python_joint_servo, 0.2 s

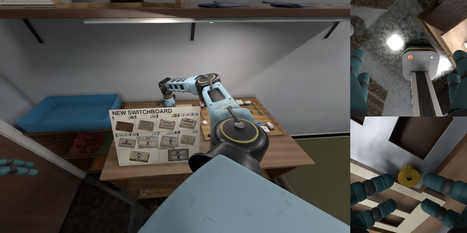R joints 78 62 -103 55 -86 69 -166, 492 -551 43, -3 -8 -100, 94 -35 0, 31, tips 18 -23 109, 19 24 109, -19 23 109, -19 -23 109. L joints 118 30 -115 84 -65 83 -42, 523 142 271, 0 0 -100, 0 -100 0, 112, tips 19 66 131, 19 -66 131, -19 -66 131, -19 66 131. Torso joints 704. Base. Head -54 46. Camera 101 -67 625, 40 -57 -72, -81 -58 0
right.servo_j([1.367, 1.077, -1.796, 0.956, -1.506, 1.204, -2.890])
right.gripper.move(0.031)
right.move_thumb(0.018, -0.023, 0.109)
right.move_index(0.019, 0.024, 0.109)
right.move_middle(-0.019, 0.023, 0.109)
right.move_ring(-0.019, -0.023, 0.109)
left.servo_j([2.053, 0.521, -2.002, 1.474, -1.140, 1.449, -0.735])
left.gripper.move(0.112)
left.move_thumb(0.019, 0.066, 0.131)
left.move_index(0.019, -0.066, 0.131)
left.move_middle(-0.019, -0.066, 0.131)
left.move_ring(-0.019, 0.066, 0.131)
torso.move(0.704)
base.move(0.000, 0.000, 0.000)
head.move(-0.949, 0.799)

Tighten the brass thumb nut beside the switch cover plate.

right.servo_j([1.366, 1.074, -1.796, 0.952, -1.504, 1.204, -2.883])
right.gripper.move(0.030)
right.move_thumb(0.019, -0.021, 0.109)
right.move_index(0.019, 0.021, 0.109)
right.move_middle(-0.019, 0.021, 0.109)
right.move_ring(-0.019, -0.021, 0.109)
head.move(-0.946, 0.799)
